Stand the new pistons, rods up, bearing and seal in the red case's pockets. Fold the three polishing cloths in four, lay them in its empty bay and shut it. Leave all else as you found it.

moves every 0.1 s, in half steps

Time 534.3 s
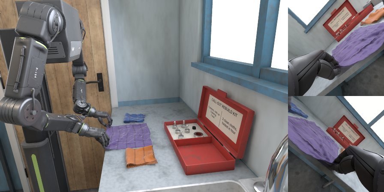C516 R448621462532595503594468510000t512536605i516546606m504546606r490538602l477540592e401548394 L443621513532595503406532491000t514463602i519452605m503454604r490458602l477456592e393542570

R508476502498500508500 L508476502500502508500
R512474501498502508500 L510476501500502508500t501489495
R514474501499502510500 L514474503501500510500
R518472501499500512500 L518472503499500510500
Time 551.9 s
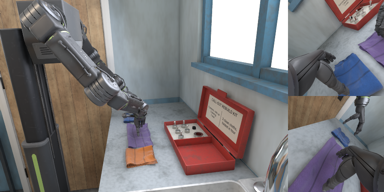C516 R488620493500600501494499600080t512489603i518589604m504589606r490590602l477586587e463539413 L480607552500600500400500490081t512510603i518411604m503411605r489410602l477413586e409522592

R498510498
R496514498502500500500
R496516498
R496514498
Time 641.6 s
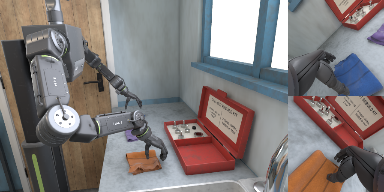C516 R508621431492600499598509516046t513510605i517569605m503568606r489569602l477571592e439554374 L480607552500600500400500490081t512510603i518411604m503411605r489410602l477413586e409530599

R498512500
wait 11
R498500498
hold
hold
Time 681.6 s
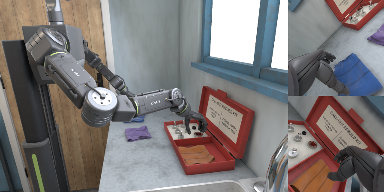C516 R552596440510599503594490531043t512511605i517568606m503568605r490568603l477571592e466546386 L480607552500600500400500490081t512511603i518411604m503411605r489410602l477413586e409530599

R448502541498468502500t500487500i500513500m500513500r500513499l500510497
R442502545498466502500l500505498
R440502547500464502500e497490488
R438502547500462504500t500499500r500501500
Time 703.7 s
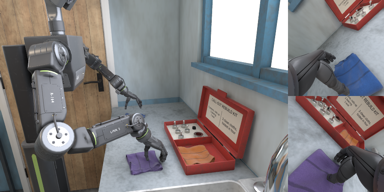C516 R508622430492600499598508518046t512510604i517569605m503569605r490569602l477571592e434567375 L480607552500600500400500490081t512511603i518411604m503411605r489410602l477413586e409534602

R498508502
R498508502
R498506502
R498506500
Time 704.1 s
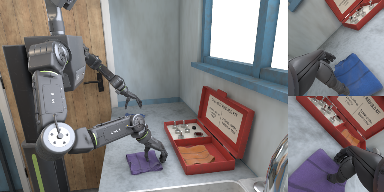C516 R508624431491600499598509518046t512510604i517569605m503569605r490569602l477571592e434567375 L480607552500600500400500490081t512511603i518411604m503411605r489410602l477413586e409534602

R498504500
hold
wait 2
R496502498t500503500i500498500m500499500r500495500l500495500
R492502498t501511500i500495500m500497500r500494500l500494500
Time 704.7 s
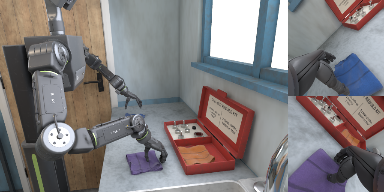C516 R508624431492600499598508518045t512510604i517569605m503569605r490568602l477569592e434567376 L479607552500600500400500490081t512511603i518411604m503411605r489410602l477413586e409534602

Rt501519497i500490499m500495499
R490502499t501519497i500489499m500494499r500496500l500497500
R492500496t502521494i500487498m500491499r500495500l500495500
R492500496t502516495i500488498m500491499r500494500l500494500
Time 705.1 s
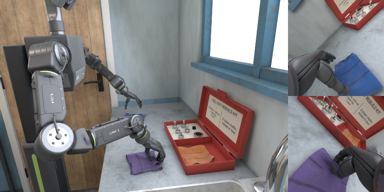C516 R506624431491600499598509518009t514535600i517554604m503560604r490560602l477562592e433567375 L480607552500600500400500490081t512511603i518411604m503411605r489410602l477413586e409534602

R492498496t501510496i500491498m500492499r500493500l500493500
R492498498t500502500i500495499m500495500r500494500l500494500
R492500498t499498502i500497500r500495500l500495500
R492500498t499499501m500498500r500496500l500496500
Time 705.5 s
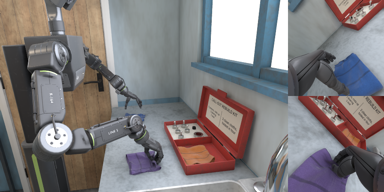C516 R505624431491600499598509518002t514537600i518551604m503554604r490553602l477554592e433567375 L480607552500600500400500490081t512511603i518411604m503411605r489410602l477413586e409534602

R492500498t499499501i500497500m500498500r500496500l500496500
R492500496t500501500m500498500
R492500496t500506498i500494498m500496499r500497500
R492500496l500499500
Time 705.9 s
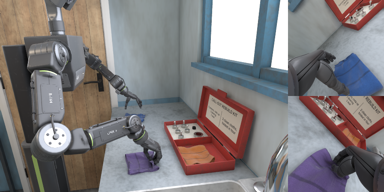C516 R504624430491600499598509518001t514537601i518550604m503551604r490550602l476551592e432567374 L480607552500600500400500490081t512511603i518411604m503411605r489410602l477413586e409534602

R494500498t500503499i500495499m500498500r500498500l500499500
Rt499500500i500497499r500498500l500498500
Rt499498502i500498500m500500501
Rt499497502
R496500500t499495502i499500500r500501500l500502500
Rt499498502i500498500m500496500r500494499l501495500
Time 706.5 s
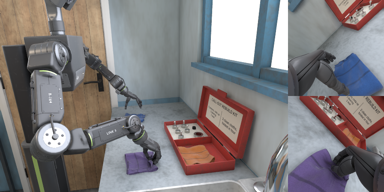C516 R504624430491600499598509518003t514535602i518550605m503551605r490549603l476549592e431567374 L480607552500600500400500490081t512511603i518411604m503411605r489410602l477413586e409534602

R494500498i500497501
R494500498m500495501r500494500l501494500
R492502496t499502501i500495500m500495500r500495500l500495500
Ri500494500m500494500r500495500l500495500
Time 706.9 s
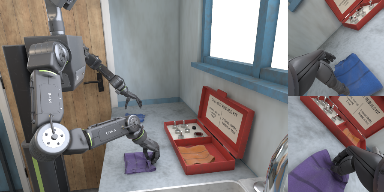C516 R503624430491600499598509518001t513534604i518548606m503547606r489542603l477543592e431567373 L479607552500600500400500490081t512511603i518411604m503411605r489410602l477413586e409534602

R494502498t499504500i500493499m500493499
Rt499500500i500491498m500493499
Rt500508498i499493498m501496498
Rt501519493i498488496m501494496
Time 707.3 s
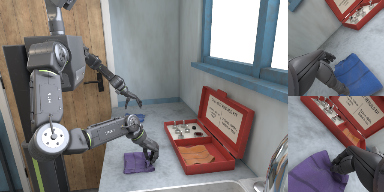C516 R503623430491600499598509518000t513532606i518545606m503544607r489539603l477539592e431566373 L479607552500600500400500490081t512511603i518411604m503411605r489410602l477413586e409534602

Rt503529487i498484493m501491495
Rt503531485i498482492
Rm501489495
hold
hold
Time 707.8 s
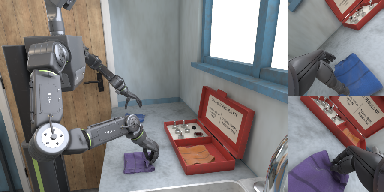C516 R503623430491600499598509518000t513534605i519545606m501544607r489539603l477539592e431566373 L479607552500600500400500490081t512511603i518411604m503411605r489410602l477413586e409534601

Rt503531485
hold
hold
hold
Rt503531485i497481491
hold
Rt503531485
hold
Ri499480491
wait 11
R502502498500500502500
R508500498498500504500
R512498499498500506500
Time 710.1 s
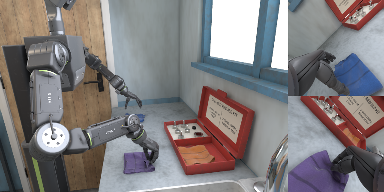C516 R503623430490599498598510518000t513534605i518546607m501544607r489539603l477539592e431566373 L479607552500600500400500490081t512511603i518411604m503411605r489410602l477413586e409534601

R512496499498502506500
R512494499498502506500
R512490499498502506500
R516488501498502506500
